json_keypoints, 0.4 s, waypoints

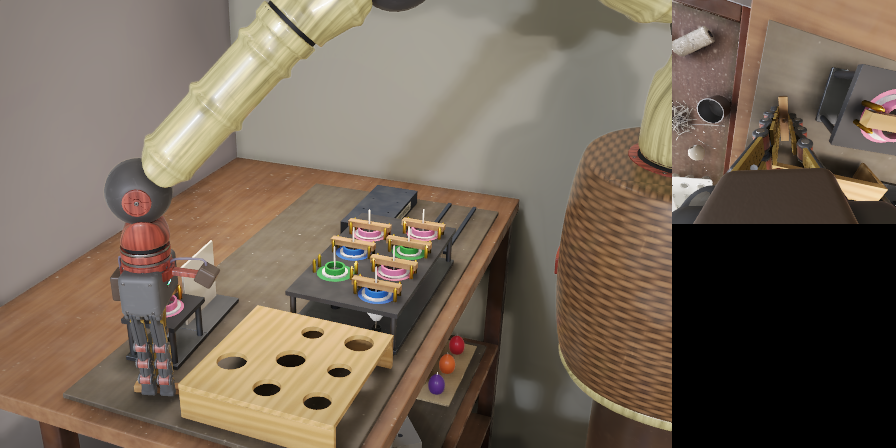R 673 403 34, -1 0 -100, 30 -95 0, 13. Base. Camera 89 1158 687, 36 -84 -41, -92 -39 0
{"arm": {"points": [674.2, 402.7, 154.4, 668.5, 418.4, 34.4, 678.5, 386.9, 34.4]}, "base": [0.0, 0.0, 0.000]}

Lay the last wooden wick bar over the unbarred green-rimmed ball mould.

{"arm": {"points": [669.9, 392.2, 223.0, 665.1, 405.6, 103.0, 673.5, 378.6, 103.0]}}
